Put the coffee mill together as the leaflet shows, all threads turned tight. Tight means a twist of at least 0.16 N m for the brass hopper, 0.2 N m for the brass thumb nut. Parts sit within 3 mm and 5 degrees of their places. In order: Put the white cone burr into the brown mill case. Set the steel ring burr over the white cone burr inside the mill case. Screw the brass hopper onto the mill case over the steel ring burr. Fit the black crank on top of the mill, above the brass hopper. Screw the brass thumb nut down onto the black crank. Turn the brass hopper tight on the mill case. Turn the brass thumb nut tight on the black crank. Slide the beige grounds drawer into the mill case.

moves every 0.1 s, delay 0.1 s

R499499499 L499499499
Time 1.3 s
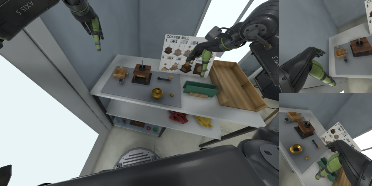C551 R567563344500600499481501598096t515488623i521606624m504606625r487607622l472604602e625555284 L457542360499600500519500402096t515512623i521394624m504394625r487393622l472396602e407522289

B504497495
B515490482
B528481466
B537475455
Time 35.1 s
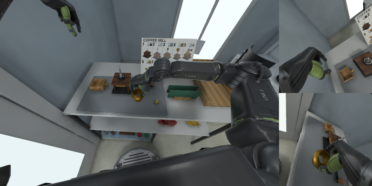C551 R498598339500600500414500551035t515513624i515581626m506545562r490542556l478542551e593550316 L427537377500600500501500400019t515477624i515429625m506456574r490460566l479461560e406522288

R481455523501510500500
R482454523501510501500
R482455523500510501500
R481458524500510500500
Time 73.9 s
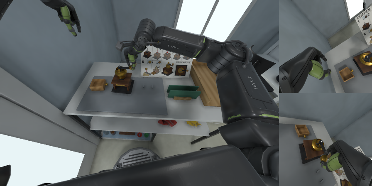C551 R487578365501600499441501581012t515527624i515563626m506545562r490542556l478542551e577541322 L427537377500600500501500400019t515477624i515429625m506456574r490460566l479461560e406522288

R463497523
R469500519501500501500
R479504513
R489506507
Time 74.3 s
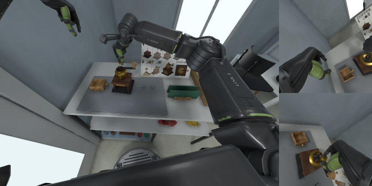C551 R472577374501600499441501581012t515527624i515563626m506545562r490542556l478542551e559539325 L427537377500600500501500400019t515477624i515429625m506456574r490460566l479461560e407522288

R496504503
hold
hold
R501499499
hold
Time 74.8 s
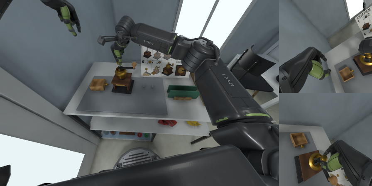C551 R470579376500600500441500581012t515527624i515563626m506545562r490542556l478542551e554541325 L427537377500600500501500400019t515477624i515429625m506456574r490460566l479461560e407522288

hold
hold
hold
R502498499
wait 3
R501500499
R501502500
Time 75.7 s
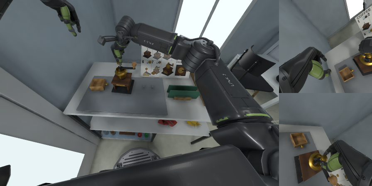C551 R470579376500600500441500581012t515527624i515563626m506545562r490542556l478542551e555541325 L427537377500600500501500400019t515477624i515429625m506456574r490460566l479461560e407522288

R502503500499500500500
R502503501
R501503500
R501503499
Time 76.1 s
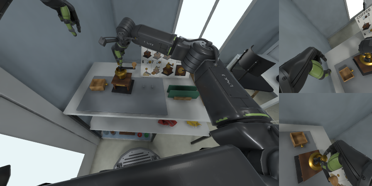C551 R470580377500600499441501581012t515527624i515563626m506545562r490542556l478542551e555541325 L427537377500600500501500400019t515477624i515429625m506456574r490460566l479461560e407522288

R501503499
R501503499
R501503499
R501504499
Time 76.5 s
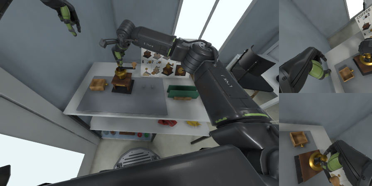C551 R470582377500600499441501581012t515528624i515563626m506545562r490542556l478542551e555542325 L427537377500600500501500400019t515477624i515429625m506456574r490460566l479461560e407522288

R501505499
R501503499
R502501498t500511497i502488496r500501500
R502498499
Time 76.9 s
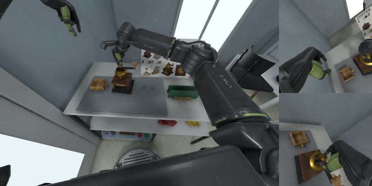C551 R470584377500600499441501581011t516528624i515563626m506545562r490542556l478542551e555543325 L427537377500600500501500400019t515477624i515429625m506456574r490460566l479461560e407522288

hold
hold
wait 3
R503498498t500506499i501492498
R503497498501501500500t500501500i500499500
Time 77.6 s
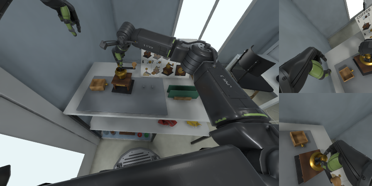C551 R470584376500600499441501581011t516528624i515564626m506545562r490543556l478542551e555543325 L427537377500600500501500400019t515477624i515429625m506456574r490460566l479461560e407522288

R503497498t500498500i500501500
Rt500497500i500502500
R498498495
R494499492t500501500
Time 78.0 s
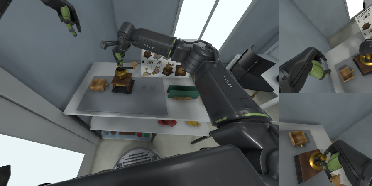C551 R471583376500600500442500581015t515526624i515567626m506545562r490543556l478542551e555543325 L427537377500600500501500400019t515477624i515429625m506456574r490460566l479461560e407522288

R497499487i500499499
R504499485t500501500
R511499493
R516500504i501494499
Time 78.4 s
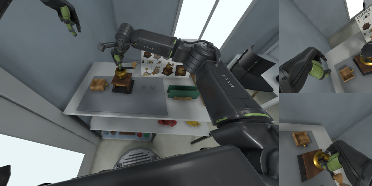C551 R470583372500600500442500581017t516527624i514573626m506545562r490543556l478542551e557542325 L427537377500600500501500400019t515477624i515429625m506456574r490460566l479461560e407522288

R521500508500500500500i501490499
R523500511i500489499
R508502518i500487498
R489501523i500484497
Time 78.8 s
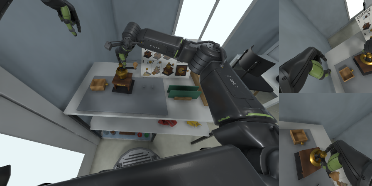C551 R476583376500600500441500581017t516527624i515572626m506545562r490543556l478542551e562543325 L427537377500600500501500400019t515477624i515429625m506456574r490460566l479461560e407522288

R479499511i500498499m500500502r500499502l500499501
R480499496t500499500i500505500m500497504r500500504l500500503
R481498490i500506501m500499507r500500504l500500503
R481498487t507504500r500500503l500500503
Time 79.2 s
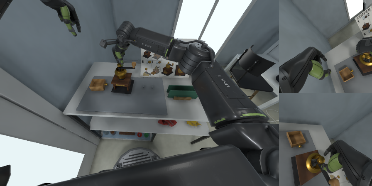C551 R468583379501600500442501581022t508518624i516567625m506543567r490543559l478541554e551543325 L427537377500600500501500400019t515477624i515429625m506456574r490460566l479461560e406522288

R496499480t510509500
R514499476t508512499r500499501
R522499487t502504500m500500502r500500502l501500501
R520498502t498500500r500500502l500500502
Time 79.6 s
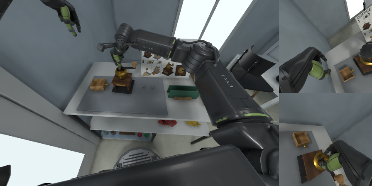C551 R470583372500600500441500581015t518527624i516569626m506544569r490542561l478541555e556542325 L427537377500600500501500400019t515477624i515429625m506456574r490460566l479461560e407522288

R522499509m500500503r500500502
R523500512t498498500l500499501
R507501518i498490499r500499501
R487500522i499488498
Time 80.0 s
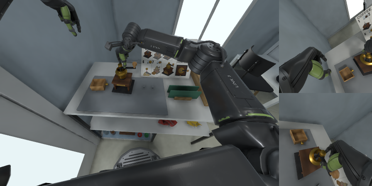C551 R476583376500600500441500581018t515526624i515573626m506544573r490542563l478541557e562543325 L427537377500600499501499400019t515477624i515429625m506456574r490460566l479461560e407522288

R479499511i500497499r500499501l501500501
R481499496i500501500m500500501r500499501l501500501
R482499490r500499501
R482499487t506504500r500500501l500499501
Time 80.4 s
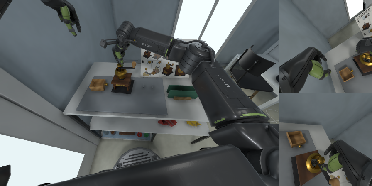C551 R469583380501600500442500581021t508520624i515567625m506544573r490541565l478540558e552543325 L427537377500600500501500400019t515477624i515429625m506456574r490460566l479461560e406522288

R496499480t509509500r500500501
R514499476t508512499
R522499488t502505500l501500501
R520498502t499500500m500500501
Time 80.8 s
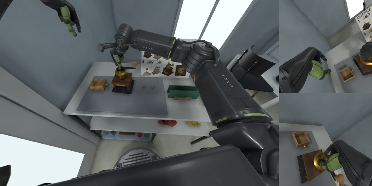C551 R470584372500600500441500581015t517527624i515570626m506544573r490540566l478539559e556542325 L427537377500600500501500400019t515477624i515429625m506456574r490460566l479461560e407522288

R521499509t498498500
R522500511i499494499
R507501518i499490499
R488500522i501488498
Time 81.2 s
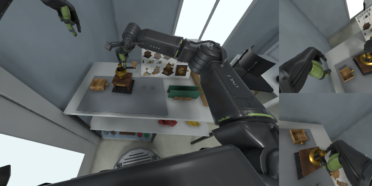C551 R476584376500600500441500581018t515526624i514573626m506543574r490540566l479539560e562542325 L427537377500600500501500400019t515477624i515429625m506456574r490460566l479461560e407522288

R479499511i501497499
R480499496i500501500
R481498490i500503501
R482499487t506504500
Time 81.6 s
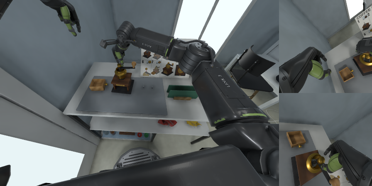C551 R469584380501600500442500581020t508520624i515567625m506544574r490540566l479539560e552543325 L427537377500600500501500400019t515477624i515429625m506456574r490460566l479461560e406522288

R496499480t510509500
R514499476t508512499
R522499487t502505500
R520498501t499500500
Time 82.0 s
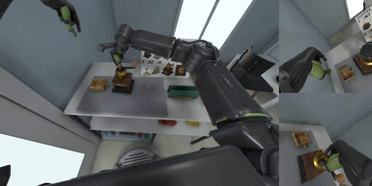C551 R470584372500600500441500581015t517527624i515570626m506544574r490540566l479539560e556542325 L427537377500600500501500400019t515477624i515429625m506456574r490460566l479461560e407522288

R521499509t498498500i499496499
R522500512i498493499
R507501519i499490498
R488500522i500488498
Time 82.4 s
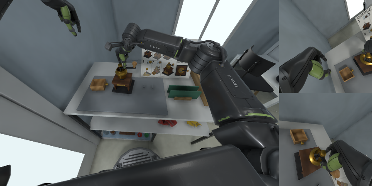C551 R475584377500600500441500581016t516526624i515569625m506544574r490540566l479539560e560543325 L427537377500600500501500400019t515477624i515429625m506456574r490460566l479461560e407522288

R479499510i500497499
R481499496i500501500
R482498490i500502501
R481499489t506504500i500502501
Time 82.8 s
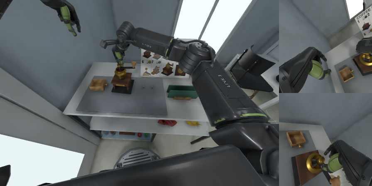C551 R468584379501600500441500581022t508518624i515567625m507544574r490540566l479539560e551542325 L427537377500600500501500400019t515477624i515429625m506456574r490460566l479461560e406522288

R492499487t509509500
R506499487t508512499
R511499491t503507499
Rt499501500
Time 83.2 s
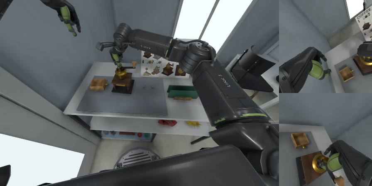C551 R468584375500600500441500581014t517527624i515568626m507544574r490540566l479539560e553542325 L427537377500600500501500400019t515477624i515429625m506456574r490460566l479461560e407522288

Rt498498501
hold
Rt499499500
hold
R501498498
R504498492
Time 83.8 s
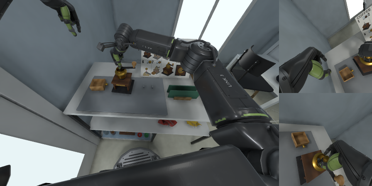C551 R468584374500600500441500581015t515526625i515568626m507544574r490540566l479539560e554542325 L427537377500600500501500400019t515477624i515429625m506456574r490460566l479461560e407522288

R508497487
R512498494
R516499505
R522499510i500496499
